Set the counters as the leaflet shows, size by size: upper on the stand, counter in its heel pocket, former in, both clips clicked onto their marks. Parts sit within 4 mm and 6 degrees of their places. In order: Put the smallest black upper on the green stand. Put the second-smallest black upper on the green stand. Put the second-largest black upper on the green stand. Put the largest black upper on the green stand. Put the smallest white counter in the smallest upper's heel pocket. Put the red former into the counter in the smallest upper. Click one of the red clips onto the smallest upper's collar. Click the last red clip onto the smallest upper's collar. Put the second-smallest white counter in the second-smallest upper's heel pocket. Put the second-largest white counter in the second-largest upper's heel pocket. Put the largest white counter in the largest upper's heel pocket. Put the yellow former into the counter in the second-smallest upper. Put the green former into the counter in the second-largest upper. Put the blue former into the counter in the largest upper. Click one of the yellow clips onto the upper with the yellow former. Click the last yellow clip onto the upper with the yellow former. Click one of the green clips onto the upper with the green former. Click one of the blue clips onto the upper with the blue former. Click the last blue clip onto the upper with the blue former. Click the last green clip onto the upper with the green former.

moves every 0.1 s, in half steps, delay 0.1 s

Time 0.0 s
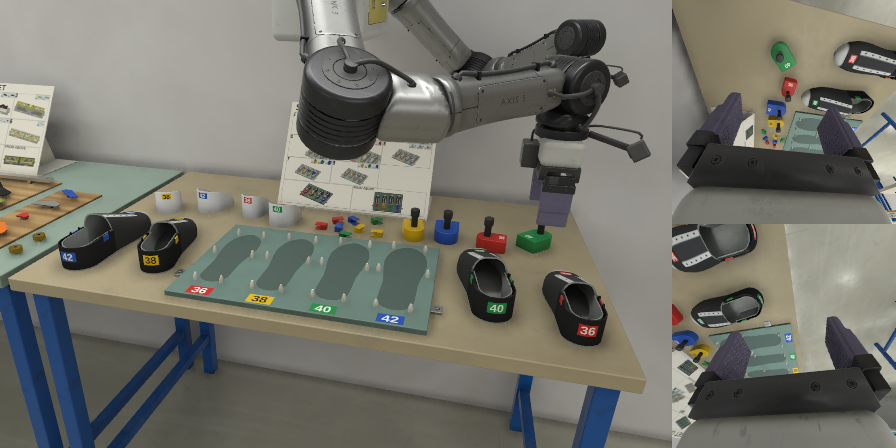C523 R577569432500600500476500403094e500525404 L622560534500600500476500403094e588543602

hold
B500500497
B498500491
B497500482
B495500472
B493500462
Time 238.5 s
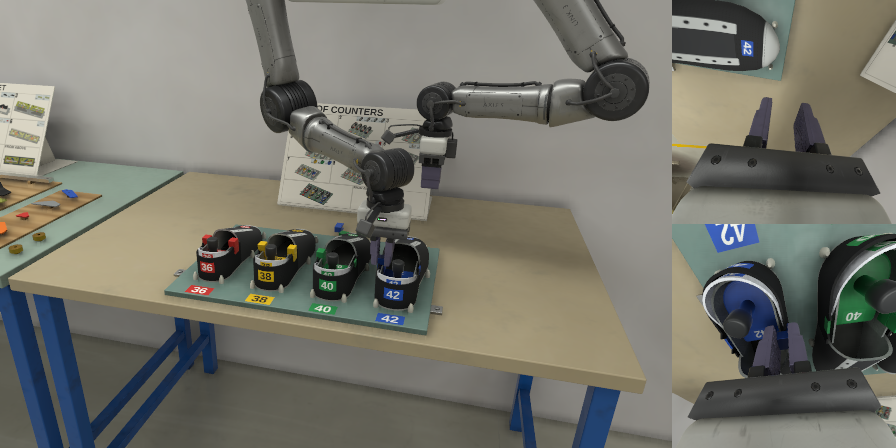C523 R522614477499600498403500524014e472552541 L552591526500600501524499597030e622531487

hold
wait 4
R500504500
R500510500
R500508500
hold
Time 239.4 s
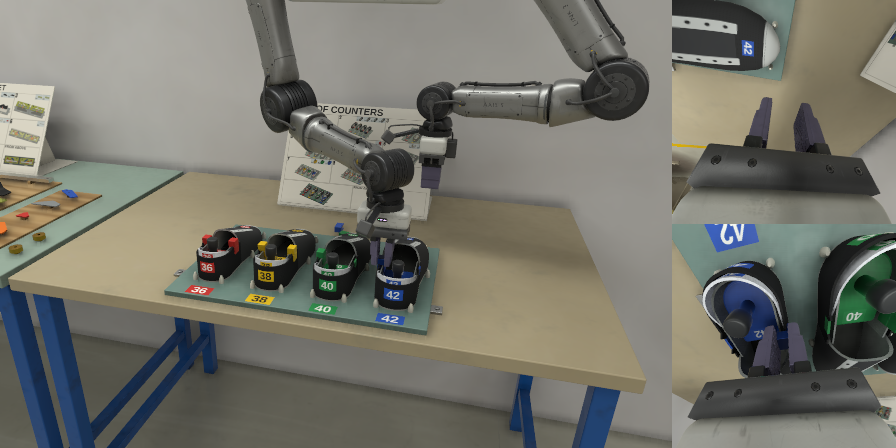C523 R522615478499600498403500524014e473552541 L552591527500600501524499597030e622531487

hold
R500504500500500500510
R500504500500500500509
hold
hold
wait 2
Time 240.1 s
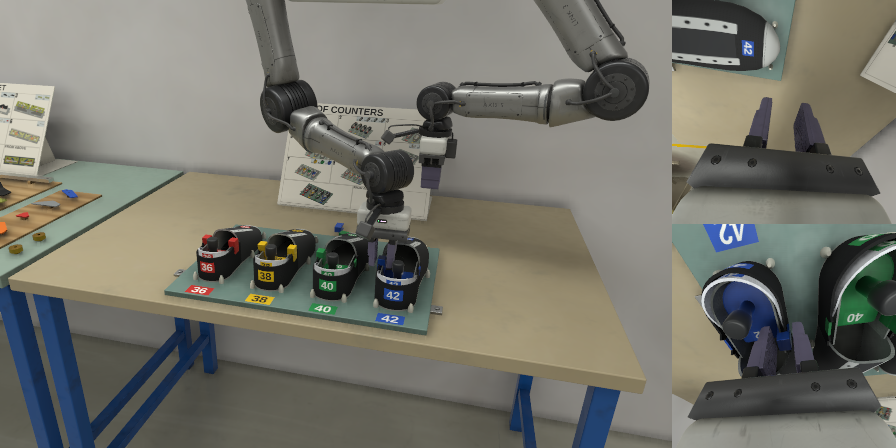C523 R522615477499600498403500524023e473552541 L552591526500600501524499597030e622531487

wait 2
R500480500
R500458506500500500507
R495448525
R489454552
R481468579e467502568
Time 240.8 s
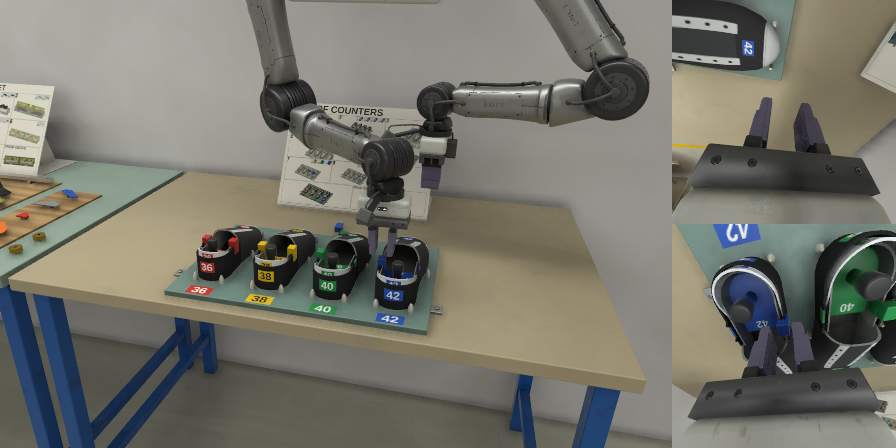C523 R521607481500600498403500524023e471552548 L552591526500600500524499597030e622531487

R477480596
R475490603
R476496607
R476500607
R477504605503500500500
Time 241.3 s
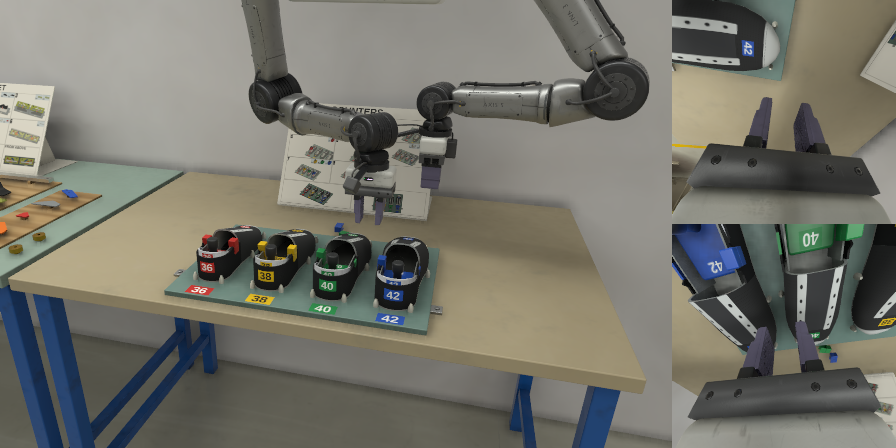C523 R516603503499600498403500524030e462551565 L552591526500600501524499597030e622531487

R477508602e456476575
R477510602e452474570
R475512603
R477514605503498500500
R478518603
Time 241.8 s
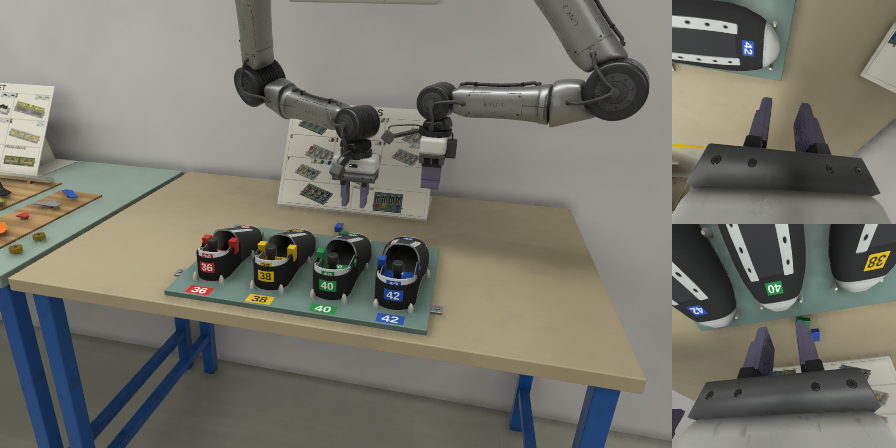C523 R509604530499600499403500524030e450544586 L552591526500600501524499597030e622531487

R478524600
R479536595
R480544584e469476529
R486550554e482490507
R494546524
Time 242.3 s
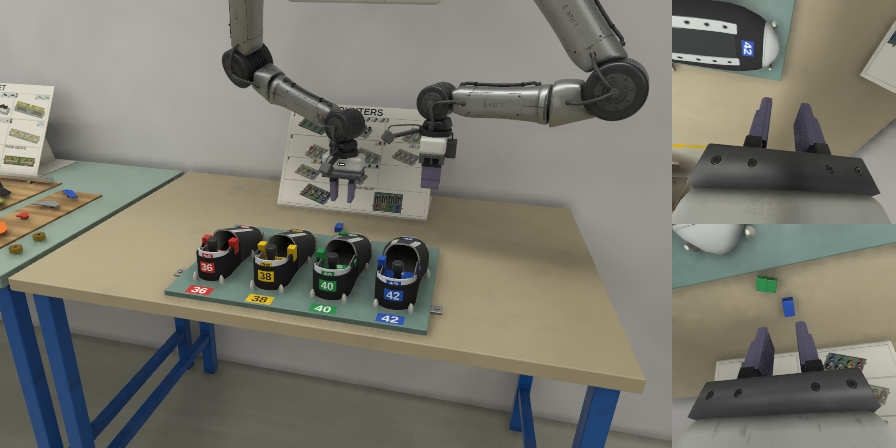C523 R503612556499600500403499523030e441535599 L552591527500600501524499597030e622531487

R500530503
hold
hold
R500500500
hold
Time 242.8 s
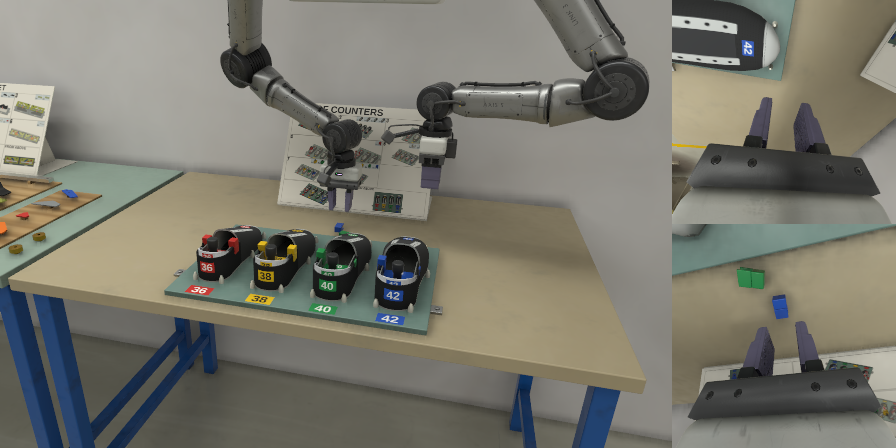C523 R502619559499600500403499523030e441536598 L552591526500600501524499597030e622531487

hold
hold
R500520500502502499500
R503540500502504499500
R503548500
R504546502
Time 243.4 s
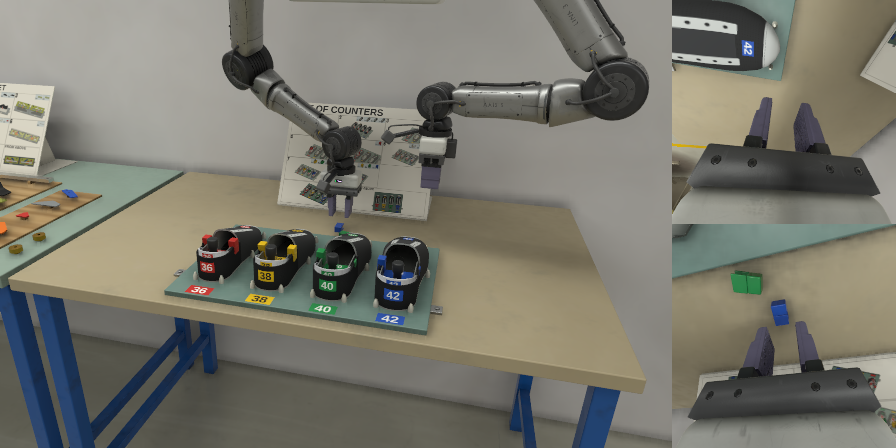C523 R503624558500600500403500525030e442537596 L552591526500600501524499597030e622531487

R501538502
R499526498
R499512498
R500504500
R501500502500502500500
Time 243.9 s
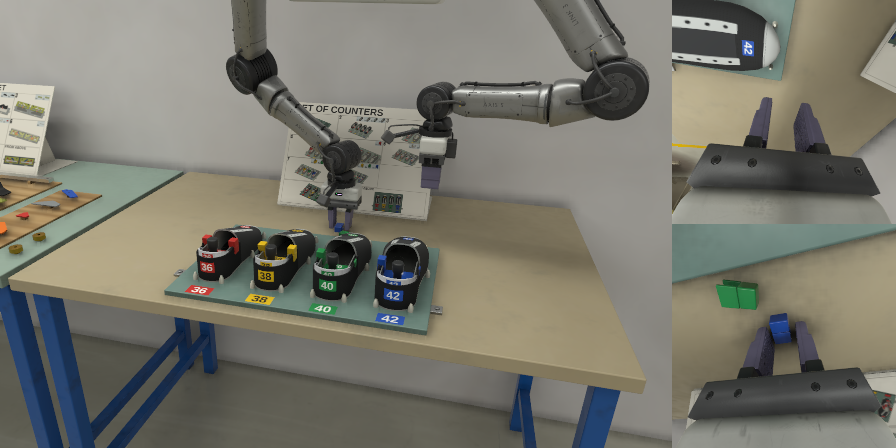C523 R503631558500600500403500525030e445539593 L552591526500600501524499597030e622531487

R501500502500502500470
hold
hold
hold
hold
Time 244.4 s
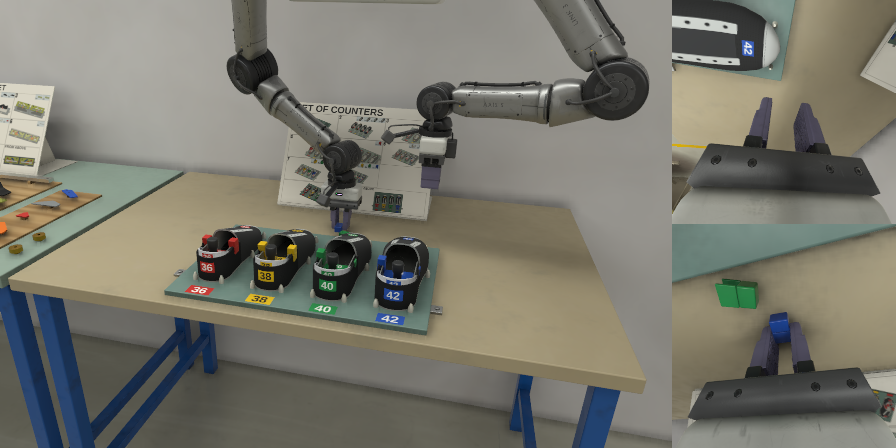C523 R503631559500600500403500526018e446539594 L552591526500600501524499597030e622531487

hold
hold
R499490498
R499480498
R500468500
R500462500e484492512
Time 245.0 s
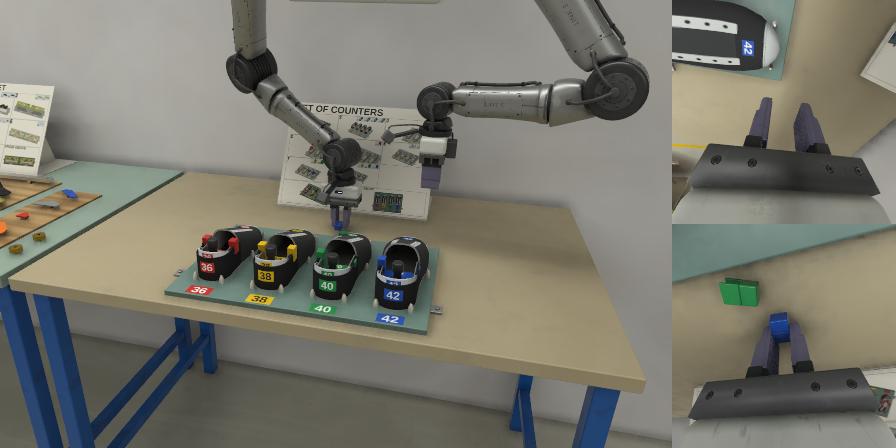C523 R503629559500600501403500526017e444538595 L552591526500600501524499597030e622531487

R500462500
R500468500
R501480502
hold
hold
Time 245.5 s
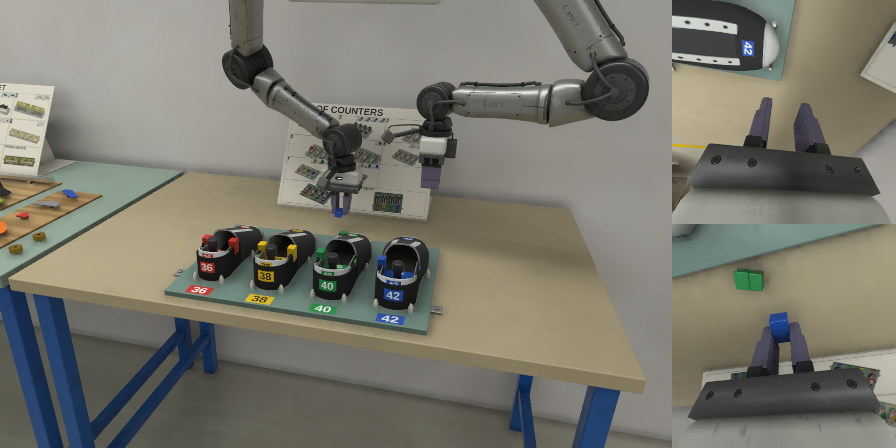C523 R503621559500600501403500526017e442536597 L552591527500600501524499597030e622531487

hold
R500484476493490501500 L480484483509486498497
R501468452486478502500 L458470467519472497500
R499458432474464504500 L446464459530456498500
R501456431466452503500 L449466465538444499500
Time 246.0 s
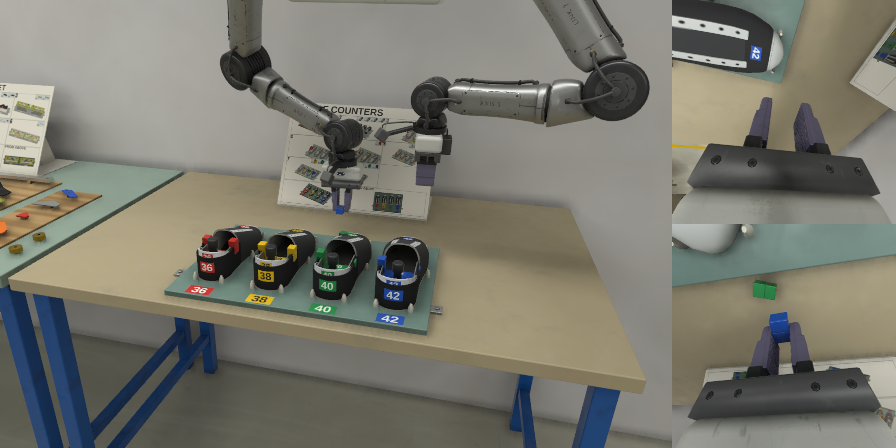C523 R503615550499600490401501511017e440537595 L545587521500599513506487599030e620532484

R503460439463446500500 L455468473542440503500
R504466444462446496500e445508463 L457472474543438507500
R504468449462446493500e438506458 L455474475542438512500
R506468452462444490500 L452474475538438517500
R508468454466444485500 L445474473538438523500
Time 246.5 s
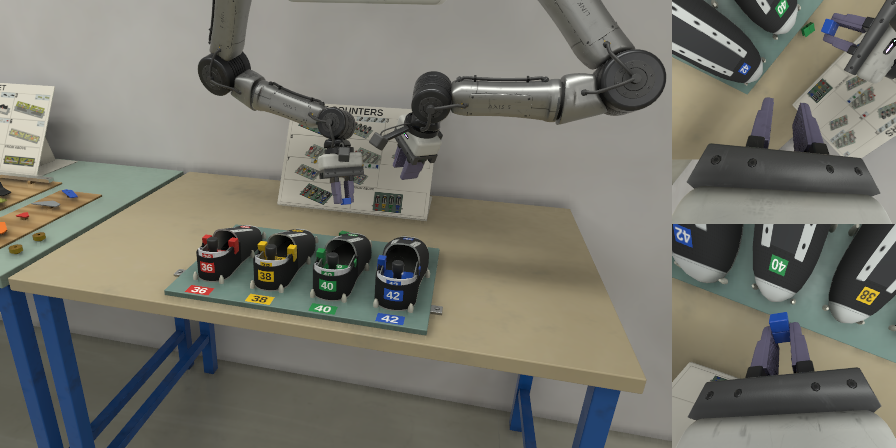C523 R504606535516590461408500462017e426539585 L533579514476587543458451576027e624528483

R509464452467446481500 L437476470535440525500
R509456442468446478500 L429490476525452523500
R507452438472450477500 L430508492517466517500
R504456444482462482500 L441528511508482509500
R503466455490476488500 L459536520
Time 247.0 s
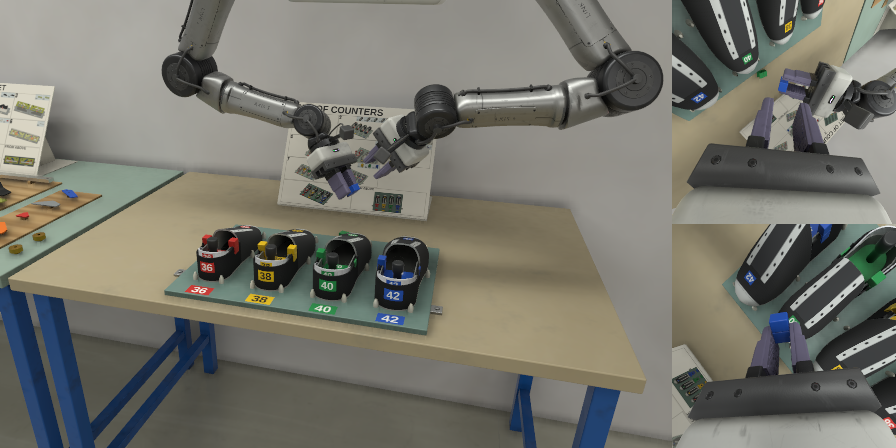C523 R507596522549574454432500427017e412538572 L517577509446571545445430545027e624530487

R505482475495488494500 L482526518
R503494492 L494510508
L501502502500500500500
hold
hold
hold
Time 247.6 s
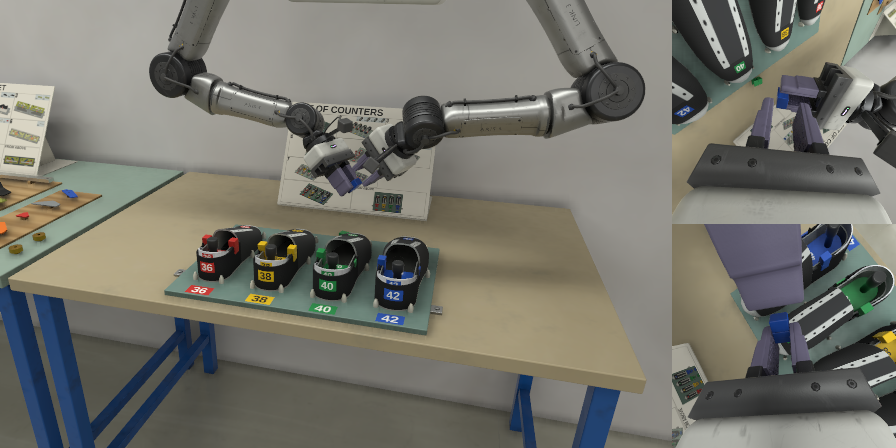C523 R507592518555571456438500422017e407538564 L513582512445571545445429544027e619535490

L494514508
L485528516501498502500e484512506
L480530520
L483524514
L491514508
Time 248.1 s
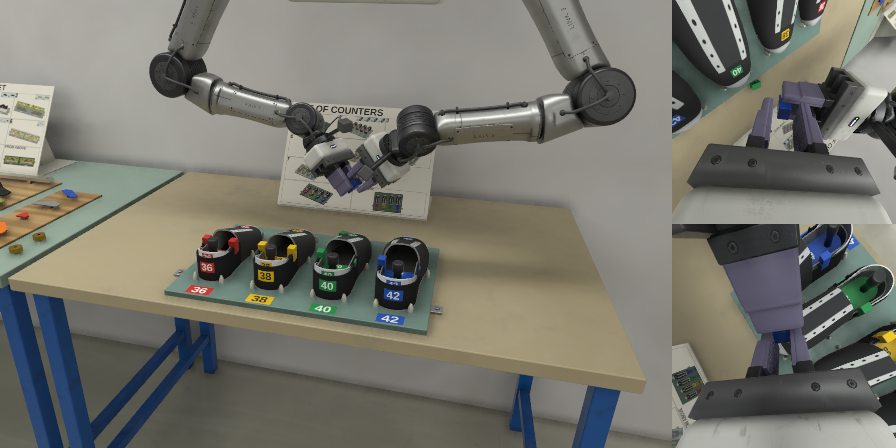C523 R507592518555571456437500422017e407538564 L510587515444570545445429544027e616537492

hold
hold
L500500500500500500473
hold
hold
hold
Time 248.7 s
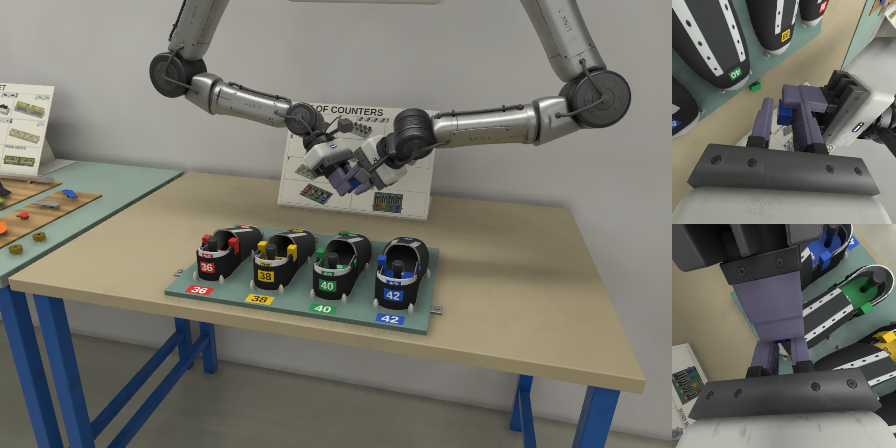C523 R507592518555571456437500422017e407538564 L509588516444570544445429544018e615538492

hold
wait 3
R500498500500500500513
hold
hold
hold
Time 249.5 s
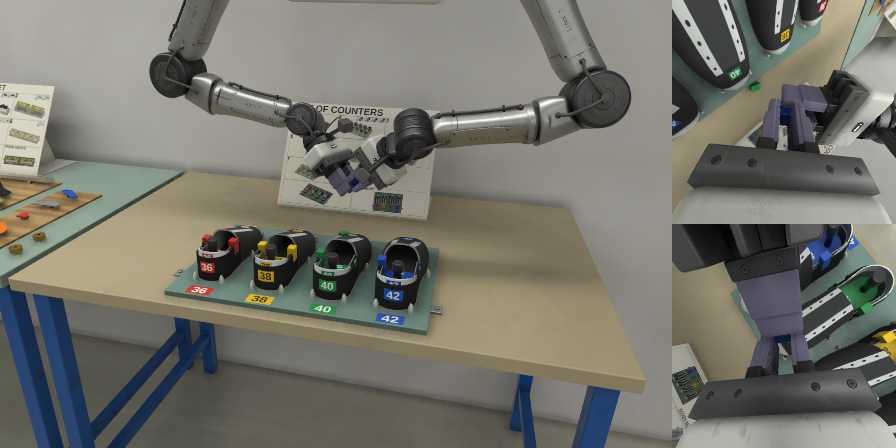C523 R507592518555571456437500422022e407538564 L509588516444570545445429544014e615538492

hold
hold
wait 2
R488488508 L512486490499500498500
R477474517e472480508 L526478475497498497500
R471464522e465474512 L539494456493494492500
